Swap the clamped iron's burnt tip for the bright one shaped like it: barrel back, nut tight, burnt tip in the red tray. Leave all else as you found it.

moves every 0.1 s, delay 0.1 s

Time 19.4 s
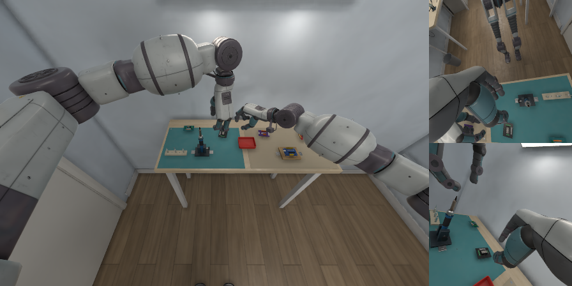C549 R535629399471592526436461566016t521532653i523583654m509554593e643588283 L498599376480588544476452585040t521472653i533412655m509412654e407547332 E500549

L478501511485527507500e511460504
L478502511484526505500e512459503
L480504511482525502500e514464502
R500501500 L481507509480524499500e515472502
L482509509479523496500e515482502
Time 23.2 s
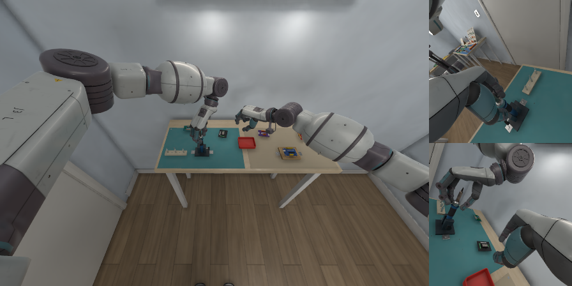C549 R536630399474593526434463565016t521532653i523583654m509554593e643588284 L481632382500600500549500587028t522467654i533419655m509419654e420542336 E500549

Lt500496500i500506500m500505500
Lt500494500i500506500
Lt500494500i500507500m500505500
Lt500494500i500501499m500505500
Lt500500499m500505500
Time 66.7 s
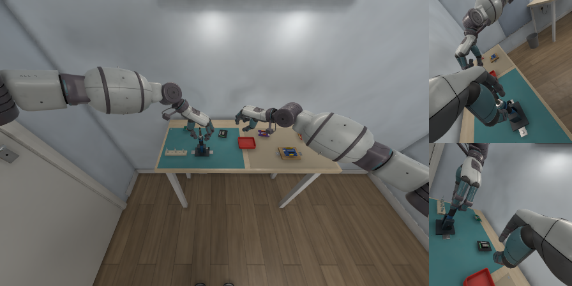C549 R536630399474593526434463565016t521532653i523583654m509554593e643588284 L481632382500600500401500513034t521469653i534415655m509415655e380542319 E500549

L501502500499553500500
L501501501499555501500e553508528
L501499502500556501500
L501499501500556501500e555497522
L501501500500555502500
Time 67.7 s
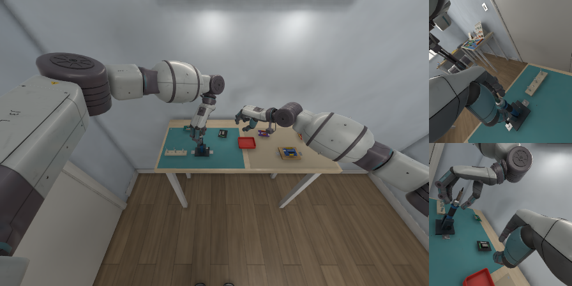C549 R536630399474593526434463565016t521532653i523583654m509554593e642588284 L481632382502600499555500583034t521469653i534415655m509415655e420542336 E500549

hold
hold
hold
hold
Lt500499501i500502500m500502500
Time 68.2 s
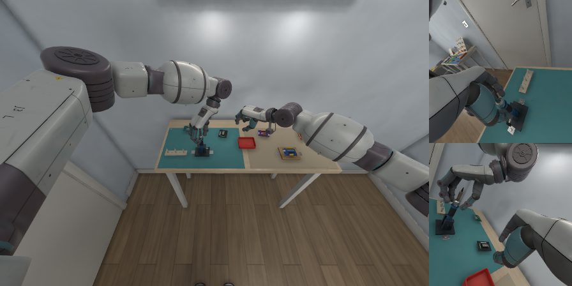C549 R536630399474593526434463565016t521532653i523583654m509554593e643588284 L481632382500600500564500577034t521469653i534415655m509415655e421541337 E500549

Lt500495501i500505500m500506500
Lt500495500
Lt500494500i499505500m500506500
Lt500495500i499505500m500506500
Lt500495500i500505500m500506500
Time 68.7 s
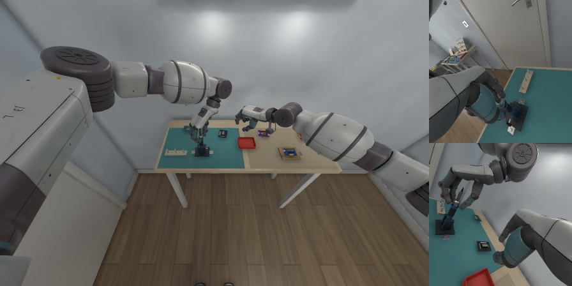C549 R536630399474593526434463565016t521532653i523583654m509554593e643588284 L481632383500600500563500577021t521463653i534421655m509422655e421541337 E500549

Lt500495500i500505500m500506500
Lt500497499i500501500m500502499
Lt501492498i499503499m500503498
Lt501487496i499505498m499505497
L500500500500496500500t501486496m499506497
L500500500500478500500t501489496
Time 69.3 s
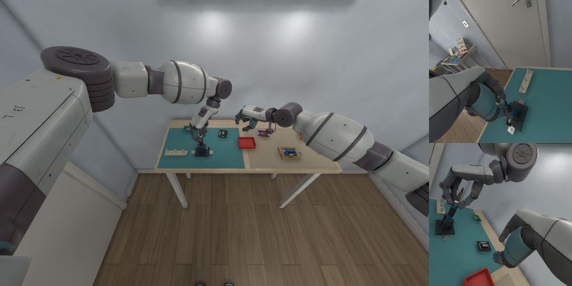C549 R536630399474593526434463565016t521532653i523583654m509554593e643588284 L481632383500600500562500579015t521460653i534424655m509425655e421541337 E500549

L500500500500459500500t501492498i499503499m500505498e486511497
L499499500500449500500t501491497i499504498
L500499500500447500500t501489497i499505498m500505498e469509491
L500499499500447500500t501488496m500506497
L500499499500447500500e455503484
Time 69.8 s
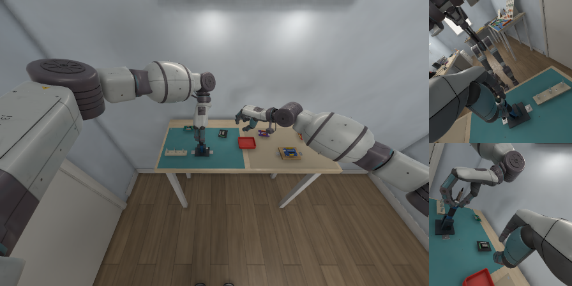C549 R536630399474593527434463565016t521532653i523583654m509554593e643588284 L481632383499600500477500597015t521460653i534424654m509426654e408547333 E500549

L500499499501448499500
L501499499501448499500t502487497e448497477
L501499498501447499500e450492475
L501498498501448499500e452487473
L502498499501452499500e461483476
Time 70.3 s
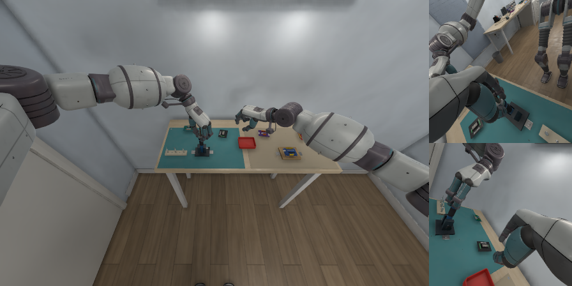C549 R536630399474593527434463565016t521532653i523583654m509554593e643588284 L481632383498600500406498534015t520461653i534425654m509425654e384543321 E500549

L502499498501455499500e470477480
L502499499501462498500e481470486
L502499498501471498500
L503499498501476500500
L503500499501477501500t505486496
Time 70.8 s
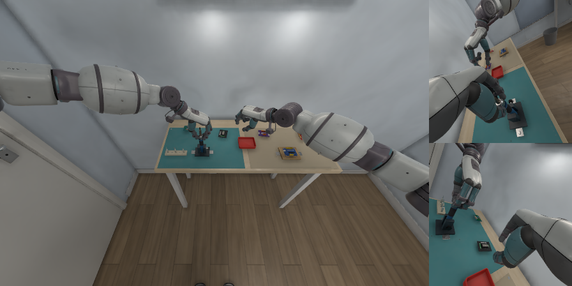C549 R536630399474593526434463565016t521532653i523583654m509554593e643588284 L481632383500600499405499469015t519461653i533426654m509426654e376528315 E500549

L503500498501478500500
L503500498501482500500e529448507
L503500499500487500500
L502500499500489501500e534459507
L502500498500490501500
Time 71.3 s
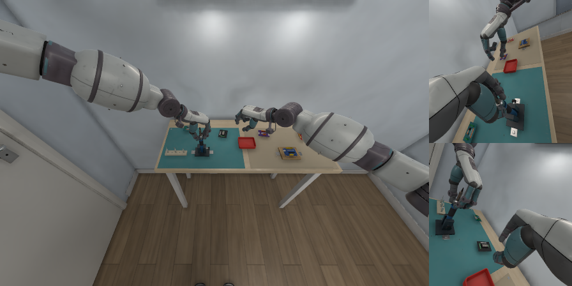C549 R536630399474593526434463565016t521532653i523583654m509554593e643588284 L481632383500600500420500441015t520462653i533427653m509425654e389505318 E500549

L502500498500491501500e512487502
L503500498500491501500e488513498
L502500499501490500500t506486497i500501500
L501500500501490500500t506485496
L501499500501490501500
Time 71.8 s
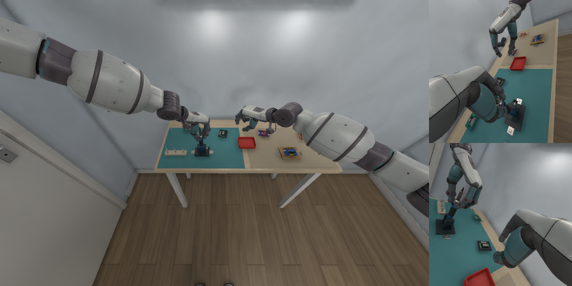C549 R536630399474593526434463565016t521532653i523583654m509554593e643588284 L481631382500600500432500426014t523460653i533427654m509425654e384509316 E500549

L503499500500488501500t501487496i499502499m499507497
L503499500500478501500
L502499500501466501500e493529502
L501499500501458501500e506525509
L501499501501452501500e522517517
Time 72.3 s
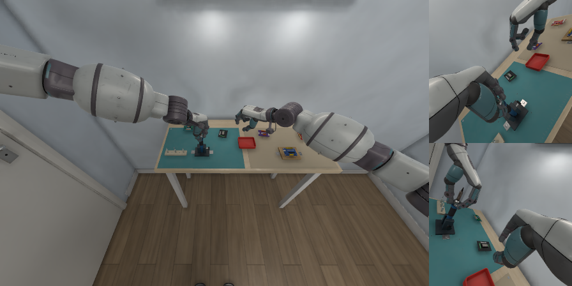C549 R536630399474593527434462565016t521532653i523583654m509554593e643588284 L481631382501600499477499403014t523460653i533426653m508425654e380523318 E500549

L502500501501448502500
L502499501501447502500t499488497e542511525
L501500501501448502500
L501499501500448503500e546513523
L500500501499447503500e547511521
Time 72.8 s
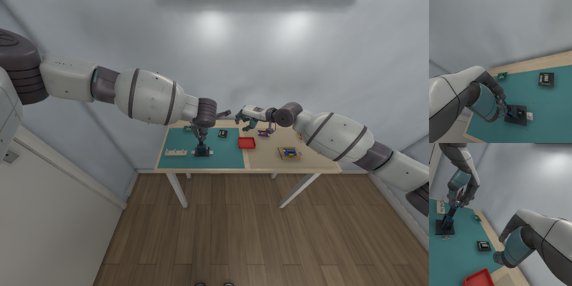C549 R536630399474593526434463565016t521532653i523583654m509554593e643588284 L481632383502600500568499427014t522460653i533426653m508424655e399531329 E500549

L500500501499447503500e544510517
L500499500499448503500
L500500500499448502500e534513511
L500501500499458502500e529501508
L501499500499479502500
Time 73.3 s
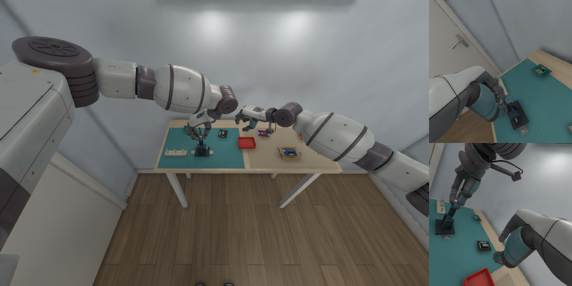C549 R536630399474593526434463565016t521532653i523583654m509554593e643588284 L481632382501600500599499512014t522459653i533426653m508424655e417536335 E500549

L501498499500494501500
Lt499491497i500502500
Lt499493498i500501500m500507497
Lt499496499m500504499
L500500500t500499500i500500499m500501500
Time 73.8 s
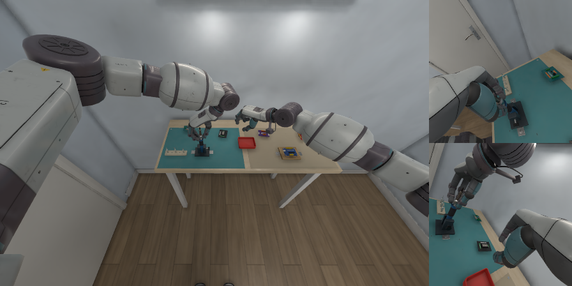C549 R536630399474593526434463565016t521532653i523583654m509554593e643588284 L481631382500600500599500517014t522459653i533425654m508424655e419536336 E500549

Lt500501500m500499500
L499500500500499500500i500499500m500499500
Lm500499500
L500500500500501500500t500501500i500498501m500498500
L500500500500509500500t500503500i499496500m500496500
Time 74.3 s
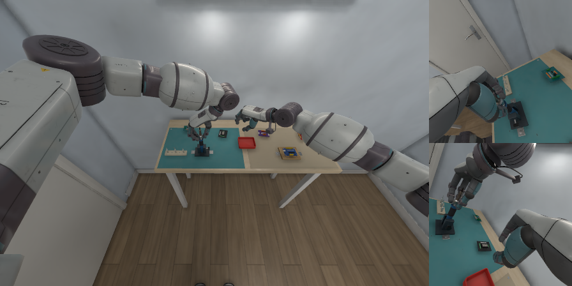C549 R536630399474593526434463565016t521532653i523583654m509554593e643588284 L481631383500600500599500517018t522461653i533423654m508422655e418536336 E500549

L500498499500524501500t500504500e494486498
L500497499501536501500i500497500m500497500
L500496499502540501500e484478494
L500496498502541501500t499501500e481478492
L500497499501541501500e477479490
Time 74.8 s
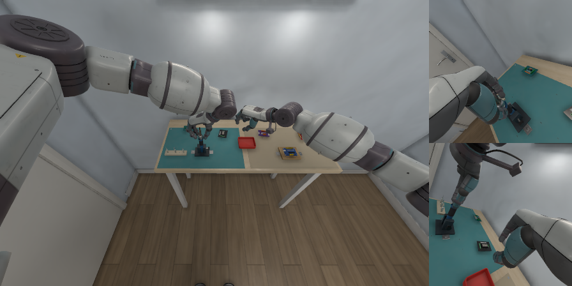C549 R536630399473593526434463565016t521532653i523583654m509554593e643588284 L481630383497600502590503456026t522465653i533419654m508418655e412526333 E500549

L500498499501541501500m501500499
L500498499501541501500e471484487
L500497499502541500500i501499501
L500496499502540499500e455500480
L499496498502540499500e451506477
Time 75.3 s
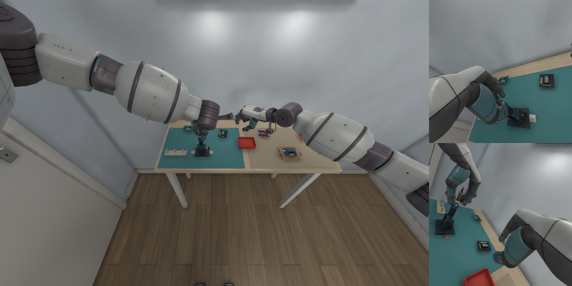C549 R536630399473593526434462565016t521532653i523583654m509554593e642588284 L481628382497600506534507406027t521466653i534418655m509418654e395520326 E500549

L498497498502541498500e448509473
L498497500502541497500e450513471
L498497500502541497500
L499497500502540497500
L499498500501540497500e488477486
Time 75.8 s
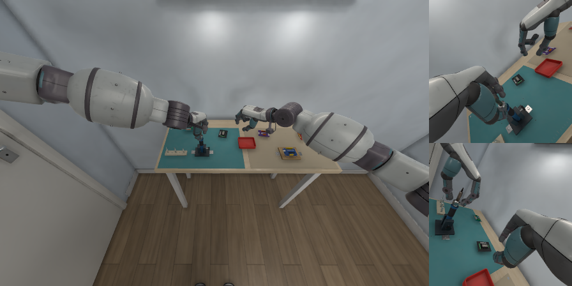C549 R536630399474593526434463565016t521532653i523583654m509554593e643588284 L481627382504599510459510409027t521466653i534418655m509418654e374522313 E500549

L499498501501534497500
L499497502501520498500
L499500501500510499500
L500499501499506499500e504492501
L500499501499505499500
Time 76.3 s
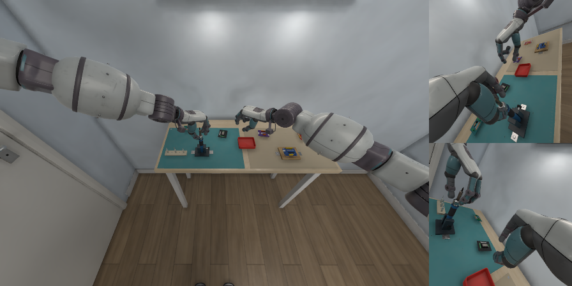C549 R536630399474593526434463565016t521532653i523583654m509554593e642588284 L481626382509599509429513430027t521466653i534418655m509418654e376511312 E500549

L499501500500505499500
L500498501501505499500
L500500499500505500500
L501500499500505500500e513485504
L500500499499506500500e513487504
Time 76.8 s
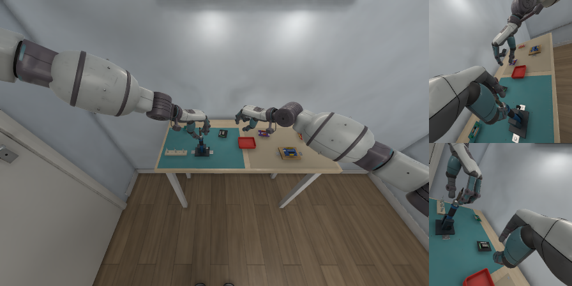C549 R536630399474593526434463565016t521532653i523583654m509554593e643588284 L481626382511599508423514438027t521466653i534418655m509418654e380505313 E500549

L499501498499506500500e510490503
L499501499500505500500e510491503
L504500502501505500500e502504501
Re500499501 L509502502501505500500e477539497
L503500501500505500500e454566486
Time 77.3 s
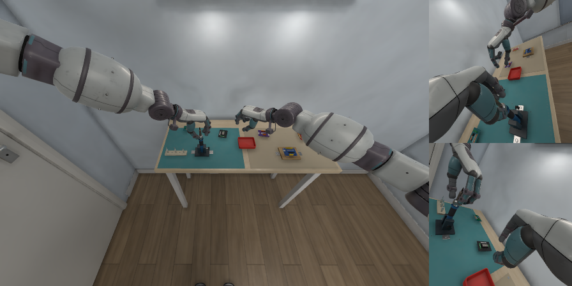C549 R536630399473593527434462565016t521532653i523583654m509554593e642588284 L483626382511599508417514446027t521466653i534418655m509418654e378510314 E500549

L490498501500505500500e458559482
L490496501e477529487
hold
hold
hold
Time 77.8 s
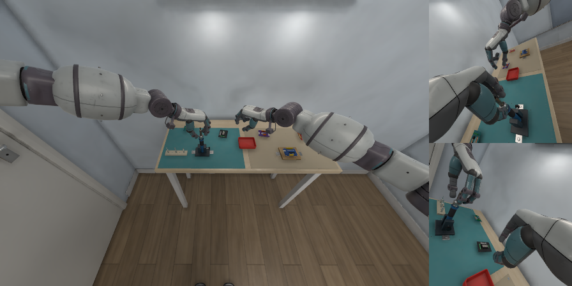C549 R536630399474593526434463565016t521532653i523583654m509554593e643587284 L480626382511599507415514450027t521466653i534418655m509418654e368525309 E500549

L500500501
hold
hold
hold
L498500501t500497500i500505499m500502500
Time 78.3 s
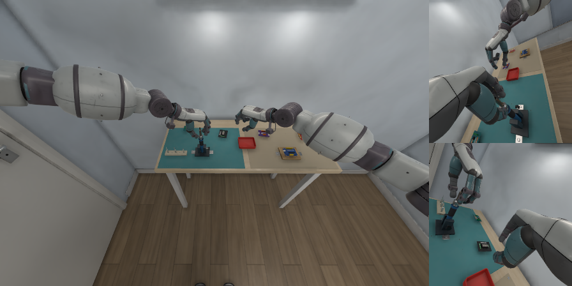C549 R536630399474593526434463565016t521532653i523583654m509554593e643587284 L480626382512599507415514450027t521466653i534418655m509418654e368525309 E500549

L496500502t500495500i500507499m500504500
L496500502m500504500
Lt500496500m500504500
Lt500498499i499500500m499500500
Lt500494499i499502500m500502500
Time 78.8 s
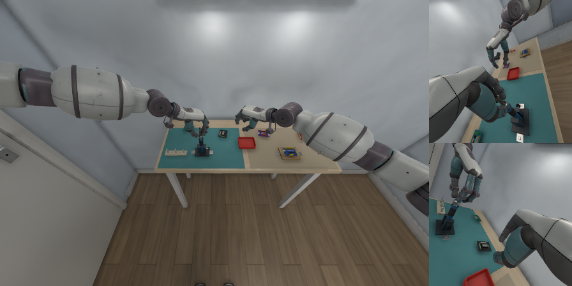C549 R536630399474593526434463565016t521532653i523583654m509554593e643587284 L479626383512599507415514450015t522460653i534425654m509423654e367526308 E500549

Lt500498500m500502500
Lt500498501i500503501m500504501
Lt500498501i500503501m500504501
Lt500496500i500505500m500505500
Lt500495500i500506500m500506500
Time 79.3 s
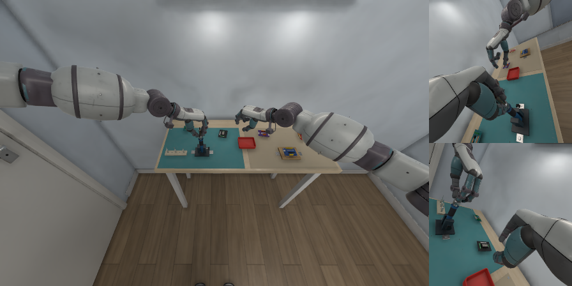C549 R536630399474593526434463565016t521532653i523583654m509554593e643587284 L479626383512599507415514450006t522455653i533429655m509428655e367526308 E500549

Lt500495500i500501500m500506500
Lt500501500m500506500
Lt500496498i499505498m500501498
Lt501492497i499508498m500502498
Lt501491497
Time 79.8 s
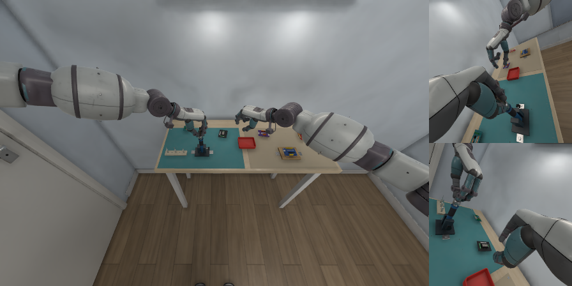C549 R536630399474593526434463565016t521532653i523583654m509554593e643587284 L479626383512599507415514450000t521453653i534431655m509433654e367526308 E500549

hold
L500498500
L500496500
L500496501
L500497501
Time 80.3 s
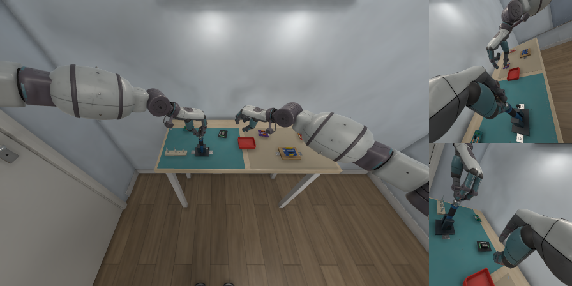C549 R536630399474593526434463565016t521532653i523583654m509554593e643587284 L479625383512599507415514450000t521452653i534432655m509434654e367526308 E500549

hold
L500498500t502491498i498507497
L500497500t502490497i498508497m499502499
L500494500t503489497
L500491500
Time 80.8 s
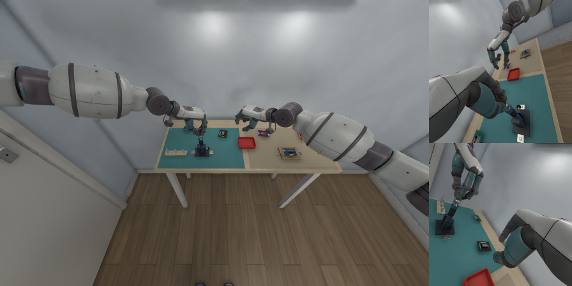C549 R536630399474593526434463565016t521532653i523583654m509554593e643587284 L479624383512599507415514450000t521452653i534432655m509435653e366525307 E500549

L499488500t502489497m500502499
L499487500
L498487500
L498487500e497493496
L498487500e497493496
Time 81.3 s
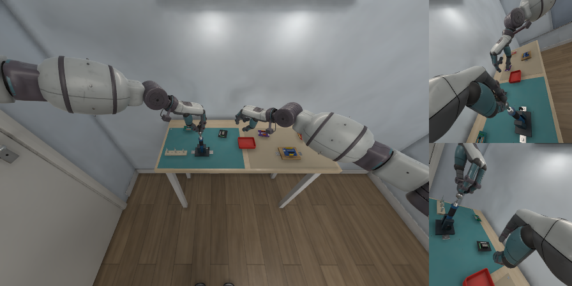C549 R536630399474593526434463565016t521532653i523583654m509554593e643587284 L478616382512599507415514450000t520450652i534432655m508435653e365522305 E500549

L500485500e497493496
L501483501e500493498
Re499502499 L501489500
L501496500
hold
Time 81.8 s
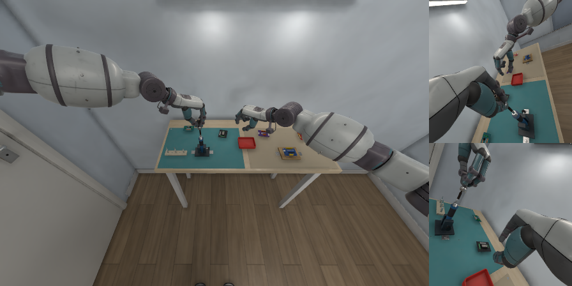C549 R536631399474593526434463565016t521532653i523583654m509554593e642588284 L478610382512599507415513450000t520449652i534432655m508435653e364520304 E500549

Lt503493498
Lt502495498i499506498m500501500
hold
hold
hold
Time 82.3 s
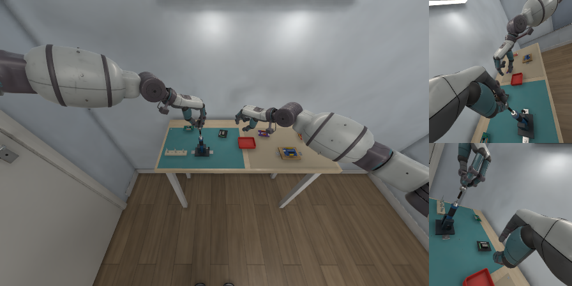C549 R536630399474593526434463565016t521532653i523583654m509554593e643588284 L479610382512599507415514450000t520450652i535433655m508435653e364520304 E500549

Rt500502500i500499501 L500486500
Rt500504499i500498500 L499473502
Rt501512498i502490498m500500497 L495470508500503499500
Rt500501500i500499500m499500500 L490479516500507497500
Rm500500501 L484494527501512495500e495534502
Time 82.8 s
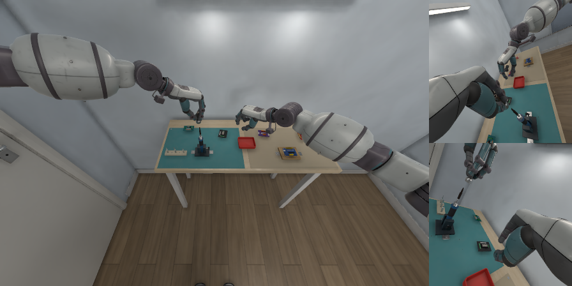C549 R536630399474593527434462565005t522540652i524577654m509554591e642588284 L477599386514599507413515454000t520450652i535433655m508435653e361522302 E500549

R498500501 L481508535501515495500t503492498i498507498m500502499
R485492497500501497500 L480519537501516494500t503490497
R469481492500502493500t500499500 L481526535501516494500
R460475489500503491500 L483536529501516494500i498507497m500503499e519544516
R460474489500504491500 L485543523501515495500e522541515
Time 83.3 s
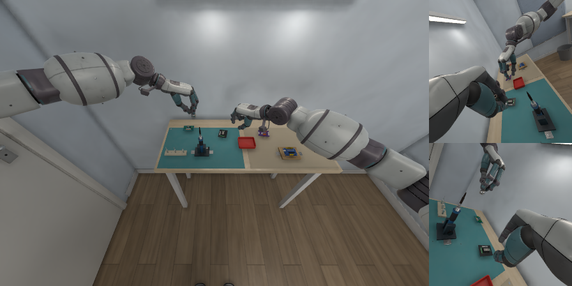C549 R525624396482595527433468567012t521535653i523581655m509554593e638589289 L467609403526597503405526482000t520448652i535433655m508436653e366546308 E500549

R461475489500503491500 L489548519502513495500e524539515
R461476489500503490500 L492550516502512496500e527537515
R461476489500503490500 L492550516501512497500e533540516
R461476488500503491500 L492546515501511497500e537541515
R461482488500503491500 L495532509501507498500
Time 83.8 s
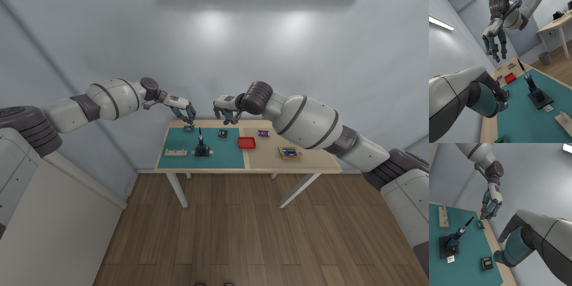C549 R507612391499596528433479571012t521535653i523581655m509554593e625589302 L462633411533594498406533503000t520448652i535434655m508437653e379564315 E500549

R461486489501503491500 L498511503
R462494488500503491500
R463500488500503491500 L500498499t502495499i498505499m500499500
R465506490500503492500e462497522
R468507492500502493500 Li498506498
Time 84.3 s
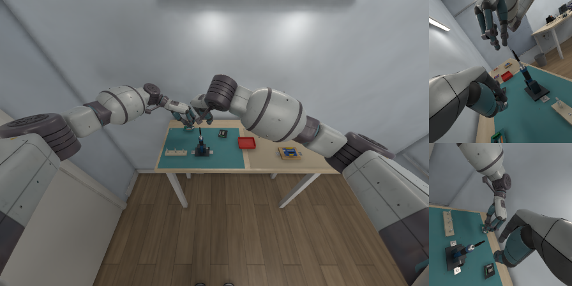C549 R486609384517595527435490575012t521535653i523581655m509554593e600587320 L462638413534594497406534507000t520448652i534433655m508436653e386571318 E500549

R480504495500501495500 Lm500501500
R493501498
hold
R501500499
hold
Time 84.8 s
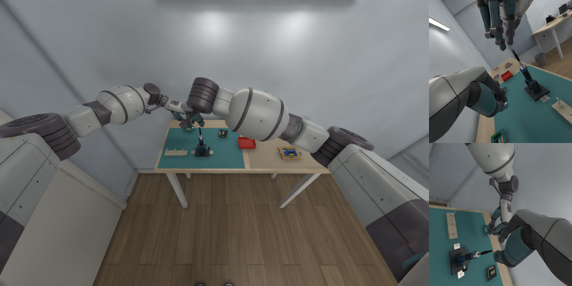C549 R481610383522594527435493576012t521535653i523581655m509554593e594587323 L462638413534594498406534507000t519449652i534434655m508437653e385571318 E500549

hold
hold
hold
hold
R502507497
